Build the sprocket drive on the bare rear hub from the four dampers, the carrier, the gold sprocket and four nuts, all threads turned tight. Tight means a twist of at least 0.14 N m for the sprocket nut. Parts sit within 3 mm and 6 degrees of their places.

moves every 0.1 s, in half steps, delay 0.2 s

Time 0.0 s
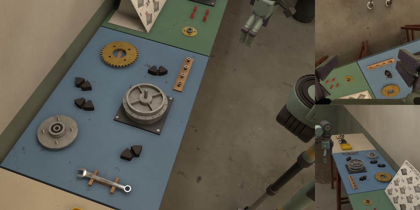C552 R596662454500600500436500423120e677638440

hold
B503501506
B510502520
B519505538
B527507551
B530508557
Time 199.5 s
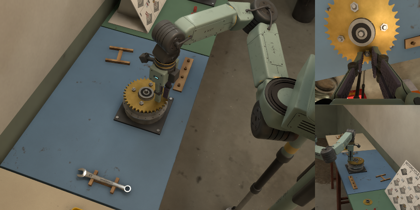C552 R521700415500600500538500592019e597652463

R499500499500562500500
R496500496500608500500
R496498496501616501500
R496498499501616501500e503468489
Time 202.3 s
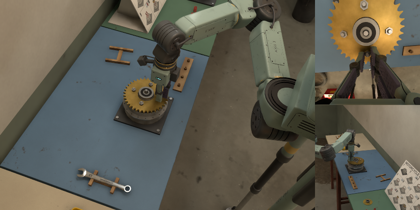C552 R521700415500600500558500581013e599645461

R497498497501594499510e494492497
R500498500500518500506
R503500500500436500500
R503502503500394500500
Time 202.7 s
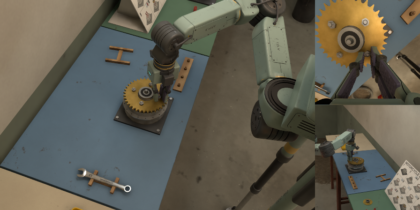C552 R521699415500600500592500539019e599642460

R503502503500384500500
R503500506500396500500
R503500503501414499500
R500500503501448499500e496506501
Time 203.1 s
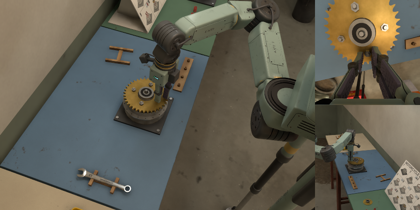C552 R521700415500600500541500591019e598652462

hold
R500500500500498500500
hold
R500500500500506500490
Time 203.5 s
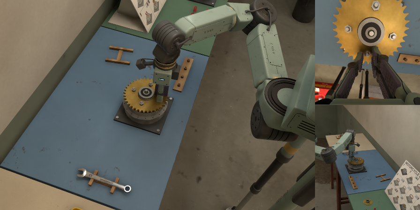C552 R521700415500600500519500598019e597653463

R499500499500536500500
R500500497500572500500
R499500496500600500500
R499500496500610500500
R497498497500614500500
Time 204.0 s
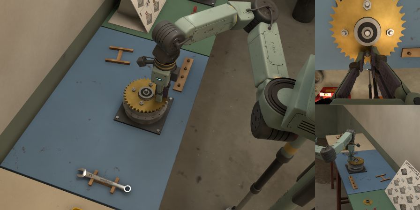C552 R521700415500600500550500587013e598647461

R497498497500596500510e500488497
R500498500500518500505e490536513
R501500501500436500500
R504502504500390500500
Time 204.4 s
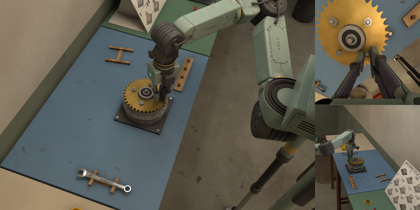C552 R521700414500600500594500534017e598644460

R504500504500384500500
R503500503500386500500e499518504
R500500503500406500491e501502501
R501500501500480500500
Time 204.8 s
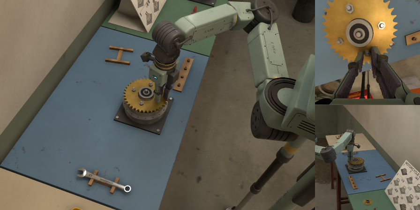C552 R521700415500600500547500588018e597653463

R500500497500564500500
R499500496501608499500
R497500497500616500500
R497500497500614500500e507458484
